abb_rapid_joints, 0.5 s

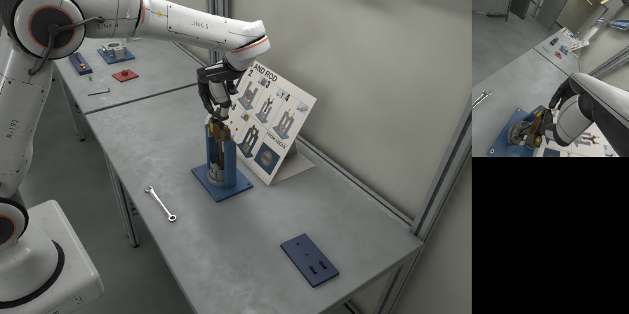R joints 2 26 87 -117 -82 102, 642 113 218, 1 0 -100, 12 99 0, 3, tips 27 48 155, 26 82 157, 9 63 107, -14 58 95, -31 56 85. Torso joints 530. Base. Camera 127 -633 778, 49 62 -62, 78 -62 0
MoveAbsJ [2.2,25.9,86.6,-116.6,-81.9,102.3], vmax, fine, tool0;
g_MoveTo 3.4;
Set_thumb [26.6,47.9,154.6];
Set_index [25.5,82.1,156.8];
Set_middle [9.2,63.0,106.8];
Set_ring [-13.6,57.6,95.0];
Set_little [-30.7,55.8,85.2];
Set_torso [530.0];
Set_base [0.0,0.0,0.0];

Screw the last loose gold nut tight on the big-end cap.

g_MoveTo 0.0;
Set_thumb [11.7,55.0,154.6];
Set_index [38.2,76.0,157.0];
Set_middle [9.1,63.0,106.8];
Set_ring [-13.7,57.6,95.1];
Set_little [-30.3,55.9,84.4];
